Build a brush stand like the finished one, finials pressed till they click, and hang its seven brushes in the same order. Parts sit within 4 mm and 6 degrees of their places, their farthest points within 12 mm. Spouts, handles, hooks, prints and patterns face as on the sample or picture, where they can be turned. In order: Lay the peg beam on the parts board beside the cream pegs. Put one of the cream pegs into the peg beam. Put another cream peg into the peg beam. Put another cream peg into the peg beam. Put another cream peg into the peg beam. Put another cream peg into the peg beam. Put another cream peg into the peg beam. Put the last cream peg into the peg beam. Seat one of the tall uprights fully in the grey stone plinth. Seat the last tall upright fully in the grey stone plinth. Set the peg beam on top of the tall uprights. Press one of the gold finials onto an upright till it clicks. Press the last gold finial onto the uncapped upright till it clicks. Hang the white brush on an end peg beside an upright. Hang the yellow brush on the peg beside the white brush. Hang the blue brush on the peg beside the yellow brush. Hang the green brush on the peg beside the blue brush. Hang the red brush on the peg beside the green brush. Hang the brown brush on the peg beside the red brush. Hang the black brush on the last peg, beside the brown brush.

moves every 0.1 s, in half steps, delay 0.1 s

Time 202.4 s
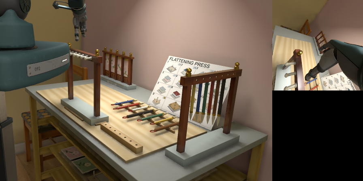C516 R438525566502600508511492599072t515488623i515606624m507544574e428426460

B500500429
R502500498 B500500424
B500500420
B500500419
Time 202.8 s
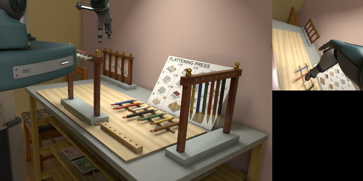C516 R470525556504600507531492595072t515488623i515606624m507544574e437426455

R500498500 B500500418
B500500420
B500500423
B500500429
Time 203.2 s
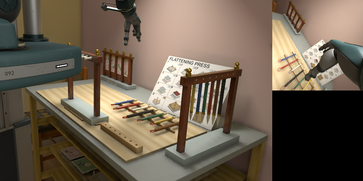C516 R502525538505600506552492585072t515488623i515606624m507544574e446426447

B500500436
R498500500 B500500444
B500500454
B500500465
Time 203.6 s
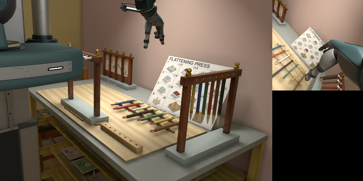C516 R522525519506600505567492574072t515488623i515606624m507544574e452426439

B500500476
R498500502 B500500488
B496500498
B487500504
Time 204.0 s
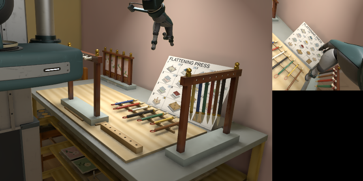C516 R528525512507600505571492570072t515488623i515606624m507544574e454426436

B473500507
B460500510
B449499513
B442499514
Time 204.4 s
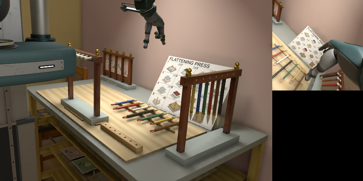C516 R519525524506600505570492571072t515488623i515606624m507544574e448426444

B437499514
B434499514
B433499515
B436499514
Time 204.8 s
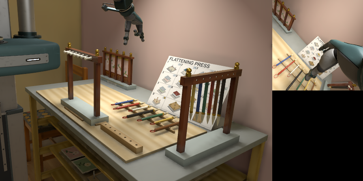C516 R497525549506600505566492574072t515488623i515606624m507544574e430426465

B441499513
B450499511
B460500508
B473500505
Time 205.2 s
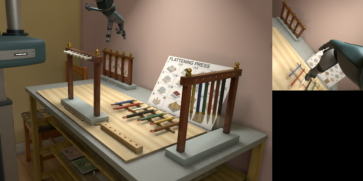C516 R477525570506600505563492577072t515488623i515606624m507544574e412426485

B486500503
B496500505
B500500513
B501500526
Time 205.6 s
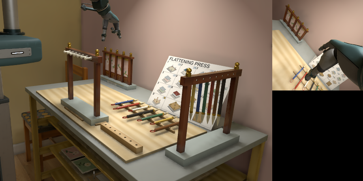C516 R472525575506600506563492578072t515488623i515606624m507544574e407426491

R496500504 B500500539
R496500504 B500500550
B500500560
R498498500 B500500568
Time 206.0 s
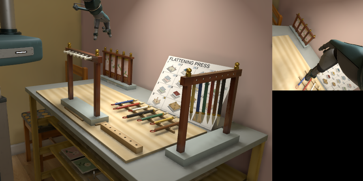C516 R457525588505600506553492585072t515488623i515606624m507544574e403426495

B500500574
R498500502 B500500579
B500500581
B500500581
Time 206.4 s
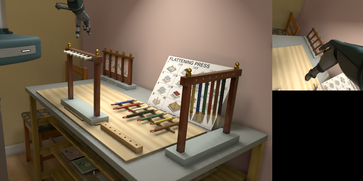C516 R428525605504600507533492594072t515488623i515606624m507544574e396426503

B500500577
B500500573
B500500566
B500500558
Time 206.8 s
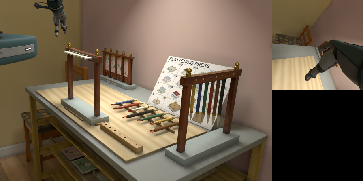C516 R395525616502600508512492599072t515488623i515606624m507544574e386426509

B500500547
R502498498 B500500536
B500500523
B500500511
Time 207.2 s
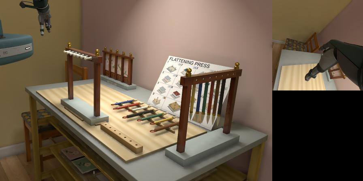C516 R376525619501600508499492600072t515488623i515606624m507544574e379426512

R502500498
hold
R500500500
hold
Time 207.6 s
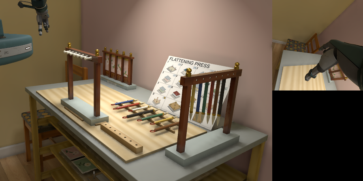C516 R374525618501600508498492600072t515488623i515606624m507544574e378426512

hold
hold
R513506493498506502500
R530514485495512506500
R555524475493524511500
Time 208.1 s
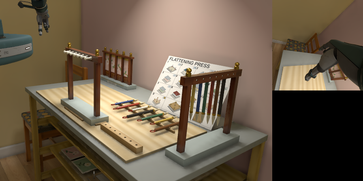C516 R375526618501600508500492600072t515488623i515606624m507544574e378426512

R576532468492534515500t500505501i500490502
R591540459490540517500t500511501i500483502
R599544456488544519500t500515501i500484501
R603546452488546519500t500513500i500489500
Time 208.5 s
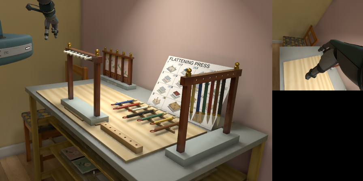C516 R388532612491600503521499598062t515493624i515596626m507544574e383426512

R603546452490546519500t500512500i500489500
R603546452492548519500t500513500i500488500
R603544452492548519500t500513500i500488500
R604544450492548517500t500511500i500488500
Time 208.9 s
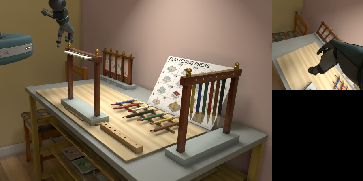C516 R408541602478597501552511585038t515509624i515580626m507544574e392428513

R604546448492548517500t500509500i500488500
R604546448492550517500t500509500i500489500
R602546448492550517500t500509500i500494500
R600544448494550518500t500501500
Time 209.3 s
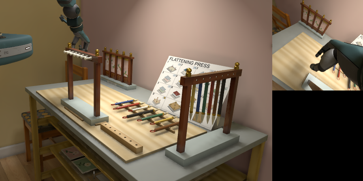C516 R428551593466594506576524561018t515522624i515566626m507544574e402432514

R600544448494548516500t501504499i501493498m500500499
R600546446494550516500t500504500i500499500m499500500
R600546446496550516500
R600546446497550514500t500503500
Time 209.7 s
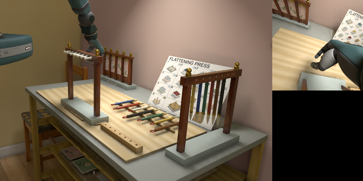C516 R448560583458589515588536530009t515528624i516560625m506544574e413437514

R598544446497548514500t500505499i500495499
R596544443497548514500t500501500i500501500
R598546444497550514500i500501500
R598548446497550514500
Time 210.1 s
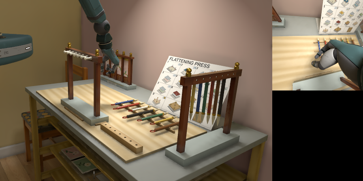C516 R467569573457585528589546496005t515532624i516559625m506544574e425445512

R596548445497550514500
R596548445497548514500
R594550445497548514500
R594554447497546512500
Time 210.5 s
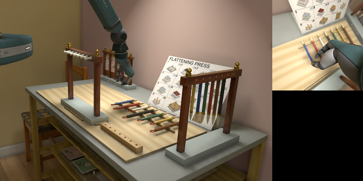C516 R487579563460582541576554465007t515531624i516561625m506544574e437457509

R590556449497546512500
R577558456497540510500
R562558464497532508500
R543552476500520504500
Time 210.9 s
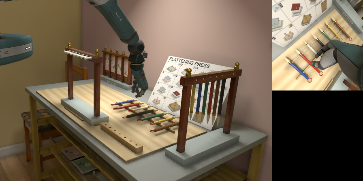C516 R506591553468580550556559442007t515531624i516561625m506544574e448473505

R526542487500512502500
R511528493
R502518498
R500510500
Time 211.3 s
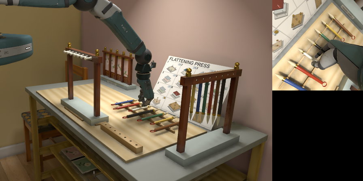C516 R512600549471580553548560436007t515531624i516561625m506544574e451485504

hold
hold
hold
R502514502
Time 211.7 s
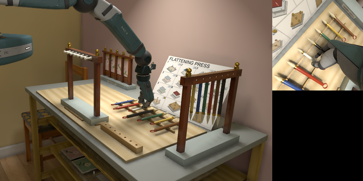C516 R512601549471580553548560436007t515531624i516561625m506544574e451486504

R503528506
R499530510
R497520510
R495514506500498500500
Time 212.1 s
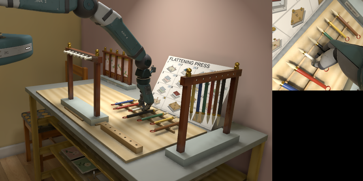C516 R513605551471580553548560436007t515531624i516561625m506544574e451491504

R498510504t500505500i500495500m500500501
R500506502
R500504500t500505500i501495500
Rt500505500i501495500
